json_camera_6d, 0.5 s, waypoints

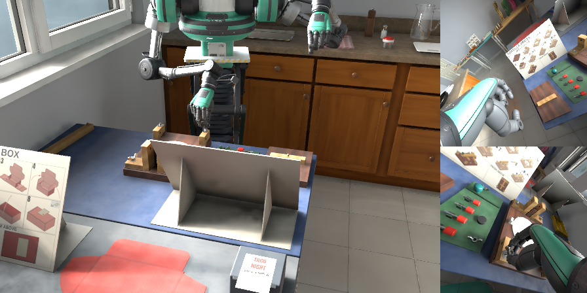R -59 -91 1660, -1 89 46, -44 42 -80, 7, tips 14 34 125, 24 56 126, 5 57 125, -10 43 56, -22 42 51. L 316 -322 1447, 0 89 46, 22 -45 86, 15, tips 18 -26 107, 17 -68 108, 6 -43 74, -10 -40 66, -21 -40 59. Base. Camera 1542, 0 -89 -46
{"right": {"position": [-0.059, -0.091, 1.660], "rotation": [0.900, 0.209, -0.383, -0.436, 0.415, -0.798], "gripper": 0.007, "thumb": [0.014, 0.034, 0.125], "index": [0.024, 0.056, 0.126], "middle": [0.005, 0.057, 0.125], "ring": [-0.010, 0.043, 0.056], "little": [-0.022, 0.042, 0.051]}, "left": {"position": [0.316, -0.322, 1.447], "rotation": [-0.975, -0.106, 0.196, 0.223, -0.450, 0.865], "gripper": 0.015, "thumb": [0.018, -0.026, 0.107], "index": [0.017, -0.068, 0.108], "middle": [0.006, -0.043, 0.074], "ring": [-0.010, -0.040, 0.066], "little": [-0.021, -0.040, 0.059]}, "base": [0.000, 0.000, 0.000]}

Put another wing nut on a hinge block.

{"right": {"position": [-0.058, -0.082, 1.665], "rotation": [0.900, 0.215, -0.380, -0.436, 0.410, -0.801], "gripper": 0.000, "thumb": [0.015, 0.046, 0.121], "index": [0.022, 0.048, 0.123], "middle": [0.006, 0.053, 0.123], "ring": [-0.011, 0.042, 0.057], "little": [-0.021, 0.041, 0.052]}, "left": {"position": [0.315, -0.322, 1.447], "rotation": [-0.975, -0.106, 0.196, 0.223, -0.450, 0.865], "gripper": 0.015, "thumb": [0.018, -0.026, 0.107], "index": [0.017, -0.068, 0.108], "middle": [0.006, -0.043, 0.074], "ring": [-0.010, -0.040, 0.066], "little": [-0.021, -0.040, 0.058]}, "base": [0.000, 0.000, 0.001]}
